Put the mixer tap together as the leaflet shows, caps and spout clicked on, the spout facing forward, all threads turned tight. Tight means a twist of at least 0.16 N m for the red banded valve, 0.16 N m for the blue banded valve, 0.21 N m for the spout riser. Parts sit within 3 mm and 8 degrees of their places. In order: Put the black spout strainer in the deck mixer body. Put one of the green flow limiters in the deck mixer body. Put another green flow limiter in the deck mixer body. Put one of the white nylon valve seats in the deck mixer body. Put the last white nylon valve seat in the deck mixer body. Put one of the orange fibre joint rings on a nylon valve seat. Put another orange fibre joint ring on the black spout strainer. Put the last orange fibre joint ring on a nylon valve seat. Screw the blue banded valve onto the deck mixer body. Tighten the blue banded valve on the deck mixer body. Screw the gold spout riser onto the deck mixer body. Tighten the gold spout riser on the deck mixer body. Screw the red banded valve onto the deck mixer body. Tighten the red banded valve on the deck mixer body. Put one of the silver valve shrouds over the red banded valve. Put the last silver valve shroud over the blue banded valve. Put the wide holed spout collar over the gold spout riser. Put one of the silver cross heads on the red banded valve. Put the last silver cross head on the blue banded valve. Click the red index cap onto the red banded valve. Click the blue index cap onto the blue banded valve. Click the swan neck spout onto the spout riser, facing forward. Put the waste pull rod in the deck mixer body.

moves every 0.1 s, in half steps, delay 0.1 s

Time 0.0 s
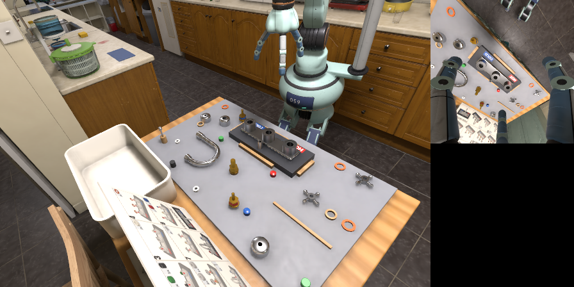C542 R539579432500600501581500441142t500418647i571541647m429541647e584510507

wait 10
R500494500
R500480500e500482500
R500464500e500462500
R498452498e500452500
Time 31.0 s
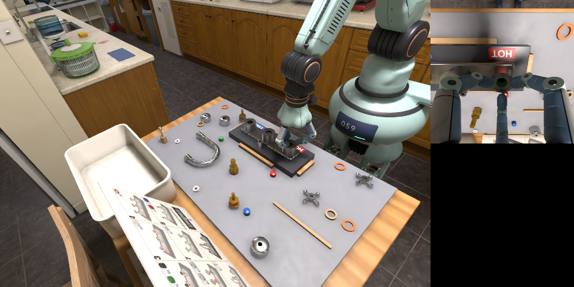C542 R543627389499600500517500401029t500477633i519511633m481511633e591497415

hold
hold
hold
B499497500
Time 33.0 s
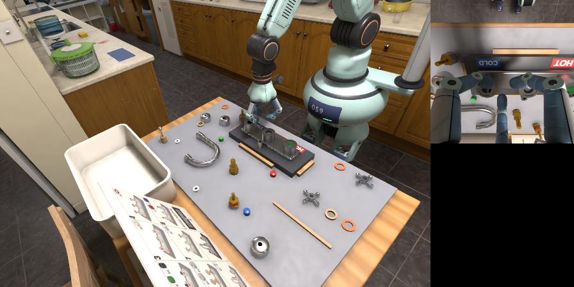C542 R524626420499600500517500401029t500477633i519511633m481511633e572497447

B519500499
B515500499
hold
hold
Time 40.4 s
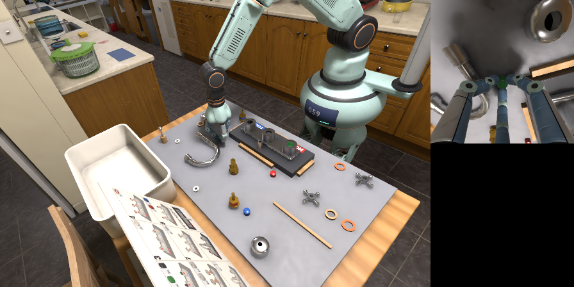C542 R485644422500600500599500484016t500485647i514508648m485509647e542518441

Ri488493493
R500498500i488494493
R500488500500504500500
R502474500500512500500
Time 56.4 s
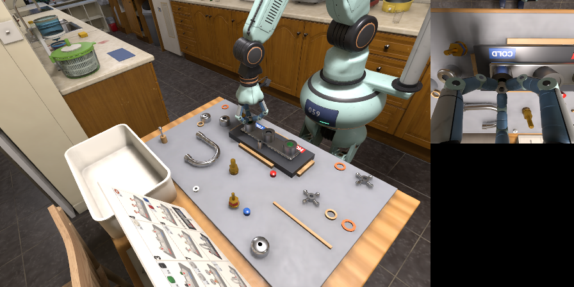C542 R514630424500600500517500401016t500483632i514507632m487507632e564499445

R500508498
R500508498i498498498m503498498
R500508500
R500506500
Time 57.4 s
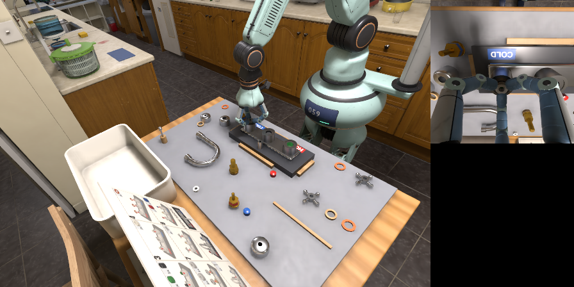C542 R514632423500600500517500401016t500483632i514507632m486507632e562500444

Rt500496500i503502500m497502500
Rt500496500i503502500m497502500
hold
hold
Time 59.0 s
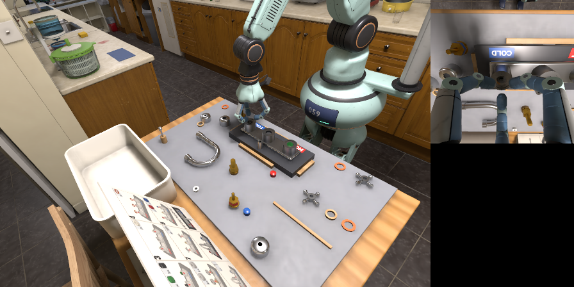C542 R514628423500600500517500401026t500479633i518510633m482510633e565498445

R496500498500498500500t500498500i502501500m498502500
R486498484500494500500
R475496466500490500500
R463502449500484500500
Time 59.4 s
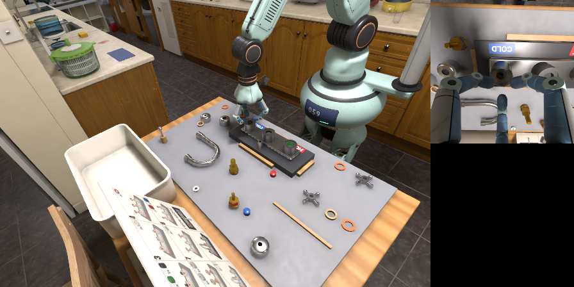C542 R511627420500600500521500402030t500477633i520511633m480512633e563499444

R451508437500478502500
R443512429498474502500
R439516423498472502500
R437518419498472502500
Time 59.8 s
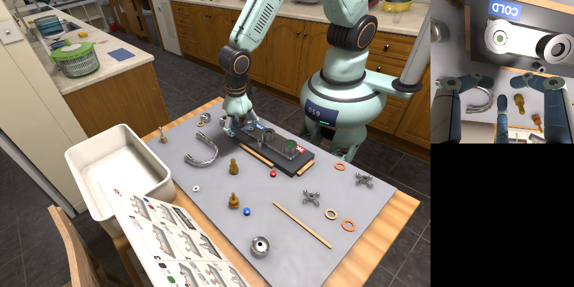C542 R497630402500600500542500409031t500477633i520511633m480512633e555508436

R437518417498472502500
R437518419498472502500
R435520419498470504500
R435520421498470504500
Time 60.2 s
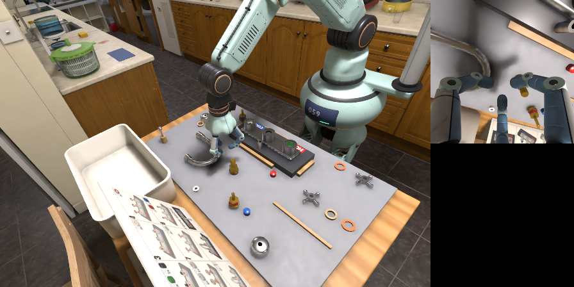C542 R484633387499600499558500419031t500477633i520511633m480512633e546523426

R437522421498470502500
R441524425498472502500
R445526431498476504500
R453526441498480504500
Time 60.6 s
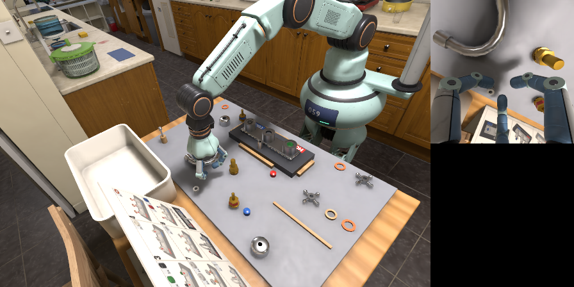C542 R471638371498600499574500433031t500477633i520511633m480512633e538544417

R463528453498482502500
R475530468500486502500
R484530482500490502500
R492518492498496502500
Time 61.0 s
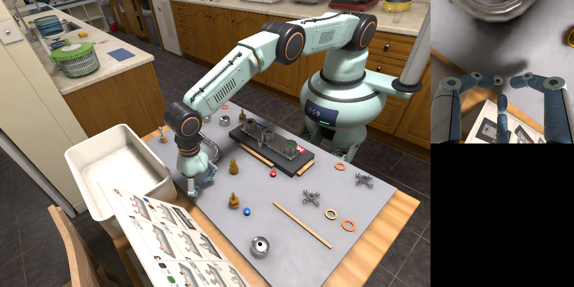C542 R465645363498600499581501442031t500477633i520511633m480512633e535562413

hold
hold
R500500500
hold
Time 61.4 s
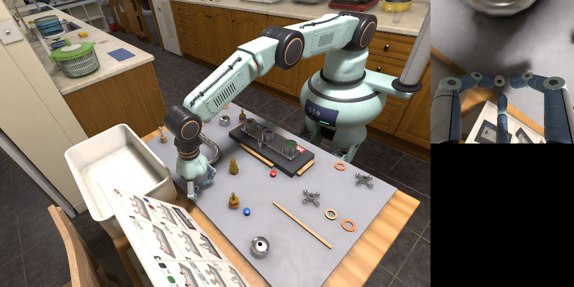C542 R465645363497600498581501442031t500477633i520511633m480512633e535563413

R496502502
R494506506
R494508506500502500500
R496508504
R498510502
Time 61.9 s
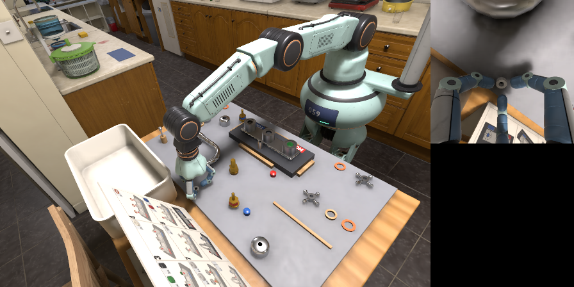C542 R464647364497600498581501441031t500477633i520511633m480512633e534564414

R500510500
R500510500
R500508500
R500506500
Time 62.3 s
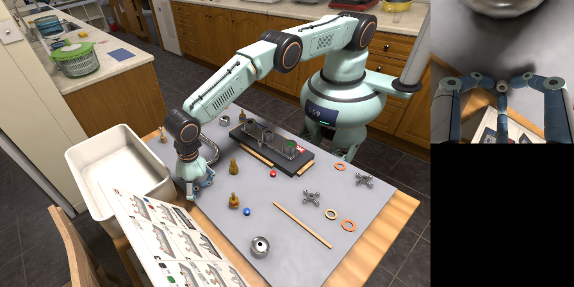C542 R464649364497600498581501441031t500477633i520511633m480512633e534566414

R500506500
R500506500
R500500500i500501501
hold
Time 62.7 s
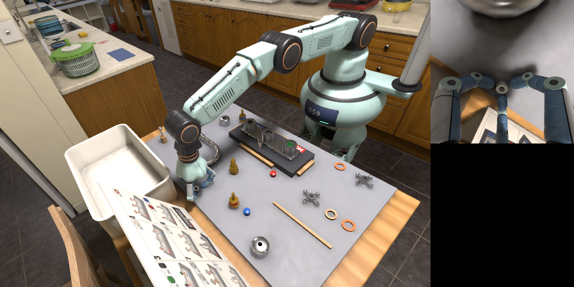C542 R464649364497600498581501441030t500477633i520511632m480512633e534566414

Ri501501501
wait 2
Ri501501501
R498500500t500505500i496498501m504497500
hold
Rt500505500i496497500m504498500
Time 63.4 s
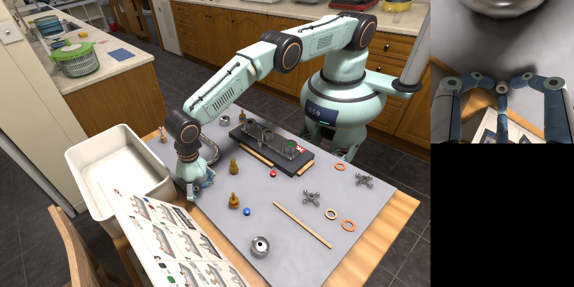C542 R463649364497600498581501441027t500479633i519511633m481510633e534566414

Rt500504500i495497500m505498500
Rt500503500i495497500m505498500
Rt500503500i495497500m505497500
Rt500499499i499499499m501499499
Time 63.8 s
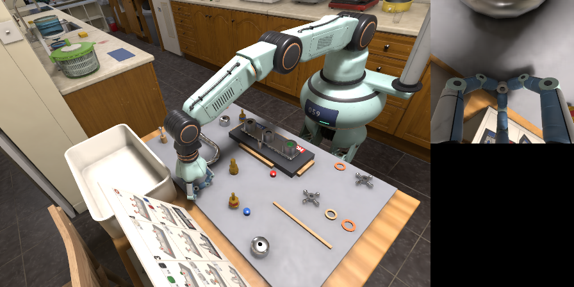C542 R463649364497600498581501441017t500484633i514508633m486508633e534566414

Rt500501498i497498497m503498497
Rt500502498i496498497m504498497
hold
Rm503499498
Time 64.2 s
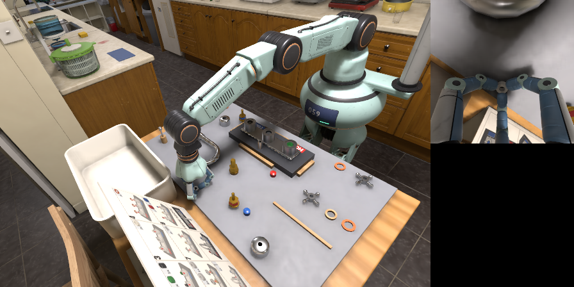C542 R463649364497600498581501441015t500483632i514507632m487507632e534566414

hold
hold
R502486500500502500500m503498498
R506470500500504500500
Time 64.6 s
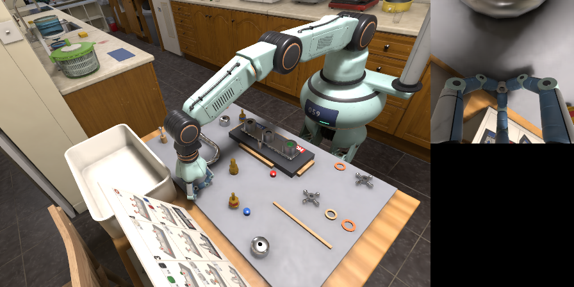C542 R463649364497600498581501441015t500484632i514507632m487508632e534565414

R520458506500510500500
R538452513500516500500
R560450519500518500500
R580456525500522500500
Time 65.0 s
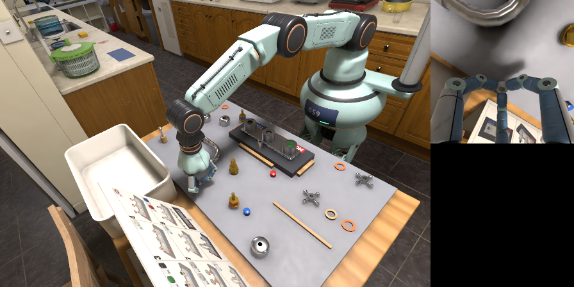C542 R469640366496600498575501434015t500484632i514507632m487507632e539544415

R591466532500526498500
R599474534502526498500
R601478534502526498500
R601480534500526498500
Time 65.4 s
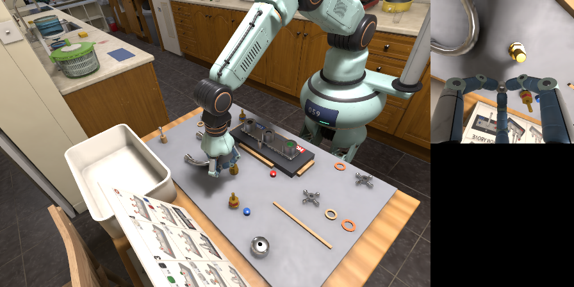C542 R490632372496600498561501421015t500484632i514507632m487507632e552521420

R603482536500528498500
R601484534502526498500
R601484534502526498500
R601484532502526498500
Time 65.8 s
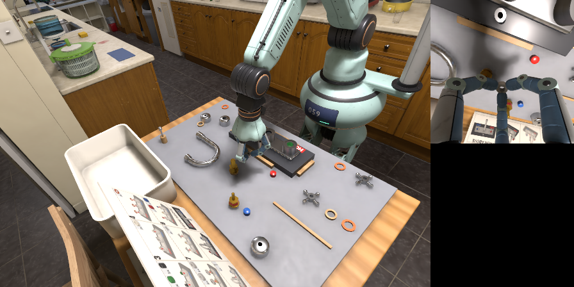C542 R516628380495600499541501409015t500484632i514507632m487507632e565507425

R597486532502526496500
R592492530500524496500
R580498525500520498500
R566506521502518498500
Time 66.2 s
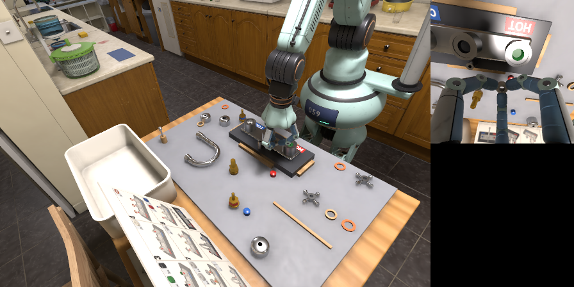C542 R534626386495600499526501403015t500484632i514507632m487507632e576498430

R546514515502512498500
R528520508500508498500
R514514504
R504506502
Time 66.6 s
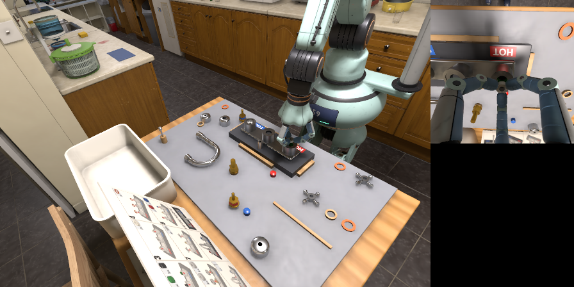C542 R543629389496600500517501401015t500484632i514507632m487507632e578497430

hold
hold
hold
R496502498
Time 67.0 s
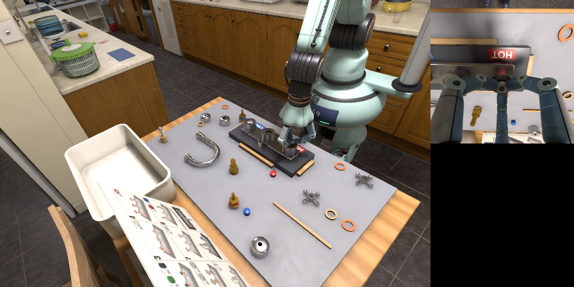C542 R543629389496600500517501402015t500484632i514507632m487507632e578497430

R492506498
R492508498
R496508500
R500506500
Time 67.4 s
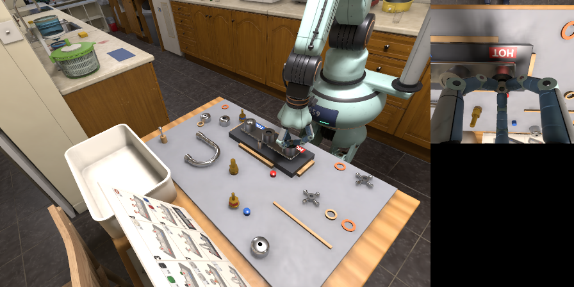C542 R542631388496600500517501402015t500484632i514507632m487507632e576498429

R500504500i498498498
R500504500
hold
hold
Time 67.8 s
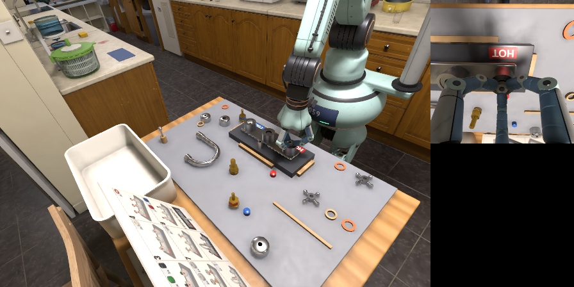C542 R542632388496600500517501402015t500484632i514507632m487507632e576499429

hold
R500498500
R500494500
R500496500
hold
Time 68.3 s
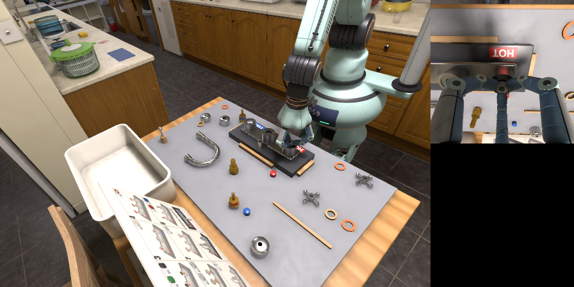C542 R542631388496600500517501402015t500484632i514507632m487507632e576498429

R500504500
R500504500
hold
hold
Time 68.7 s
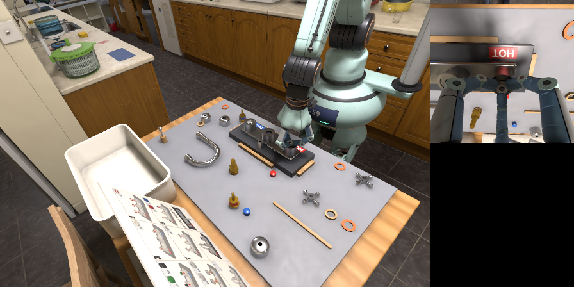C542 R542631388496600500517501402015t500484632i514507632m487507632e576499429

Rt500501499i498499500m502499499
Rt500501500i499500500m501500500
Rt500498500i501501500m498501500
Rt500496500i503502500m496502500
Rt500496500i504502500
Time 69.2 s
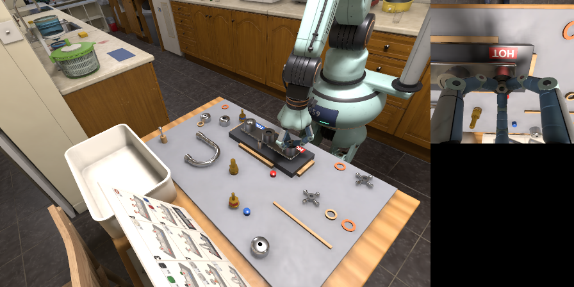C542 R542631389496600500517501402018t500482632i515507632m485508632e576499429

hold
Ri502501500
Ri502501500
hold
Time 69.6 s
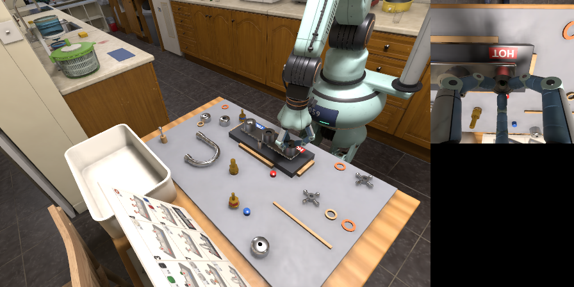C542 R542631388496600500517501402025t500479632i519509632m483510632e576499429

Ri501500500
hold
Ri499500500
R500494500
R500480500
R500474500m499501500
Ri501501501
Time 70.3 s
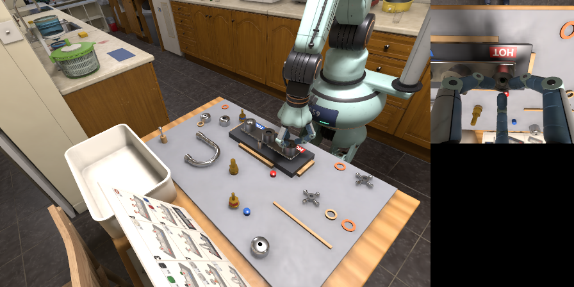C542 R542628389496600500517501402025t500479632i518509632m483510632e578497431

Rm499501500
R500500500
hold
R502494498
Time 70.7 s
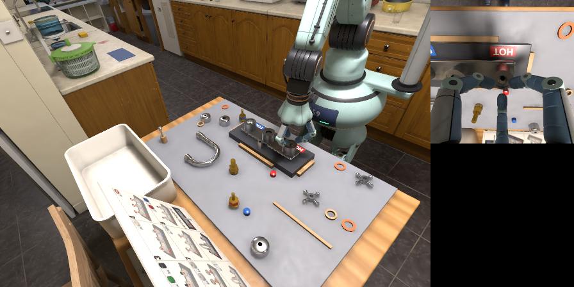C542 R542627389496600500517501402026t500479632i519510633m482510632e578497431

R502482492
R506472480
R515476466
R517484458
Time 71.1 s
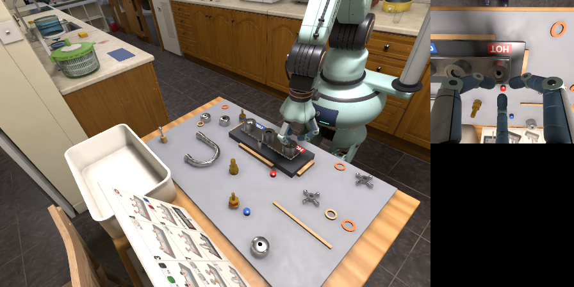C542 R544623384496600500517501402026t500479632i519510633m482511632e580496431

R517490456
R517494460
R513498468
R508498478500500500500
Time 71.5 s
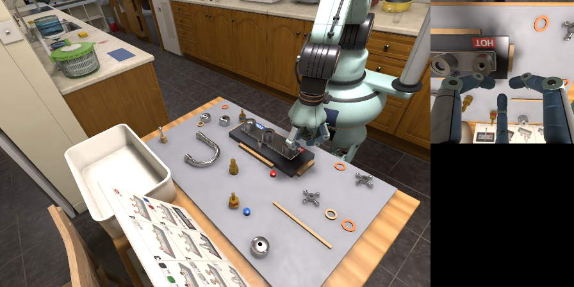C542 R547621376496600500517501402026t500479632i519510633m482511632e581497428

R504498490
hold
hold
R498502504t500496500i503502500m497502500
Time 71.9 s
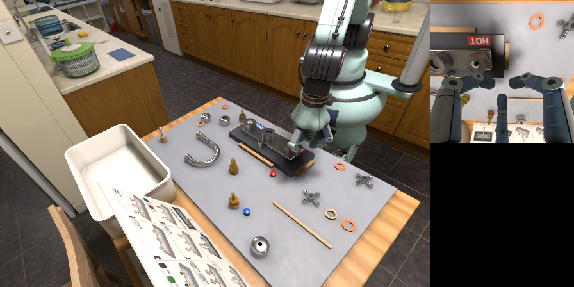C542 R547621374496600501517501402026t500479632i519510633m482511632e582497427

R498504510t500488502i513508505m487508505
R496504514t500486507i514509508m485509508
R496504516t500488507i511507507
R496506516
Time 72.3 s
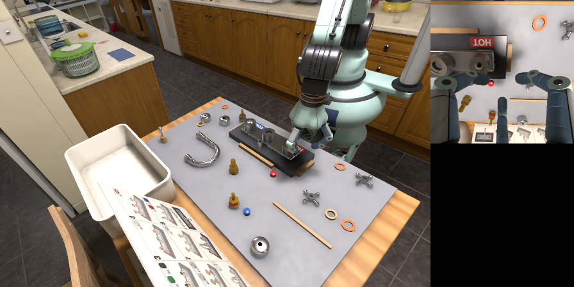C542 R547622377496600501517501402057t500464638i532518640m468519640e581497428

R496508512
R498510510t500499501
R498512508
R498510506
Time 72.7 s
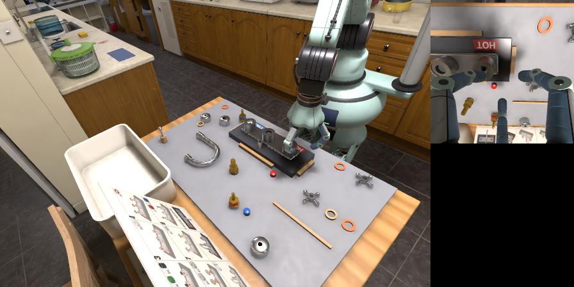C542 R546624379496600500517501402061t500462641i533519641m466520640e580497428

R500510504
R500510502t500499500
R500508500
R500504500
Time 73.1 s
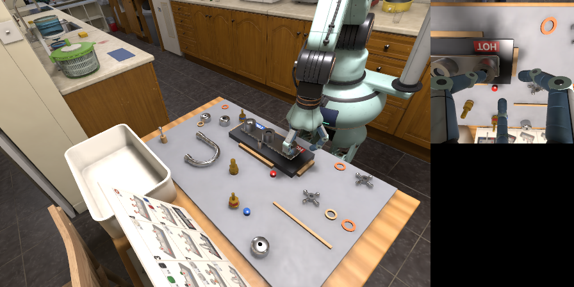C542 R546626380496600500517501402062t500461641i533519641m466520640e580498427

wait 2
R498502500
R498506500
R498510500
R498510500
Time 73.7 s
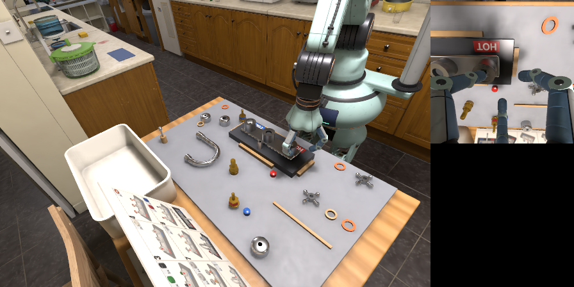C542 R546627380496600501517501402062t500461641i533519641m466520640e579499427

R498510500
R496508500
R496506500
R498504498
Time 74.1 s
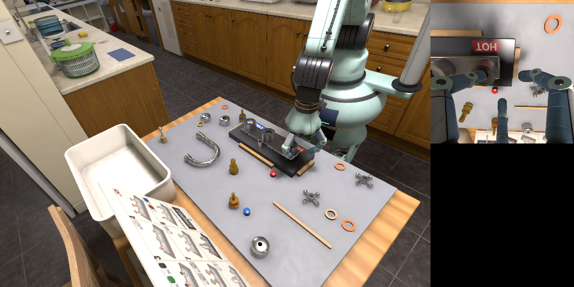C542 R545629380496600501517501402062t500461641i533519641m466520640e578500426

R498502498
R496502498
hold
R498502500
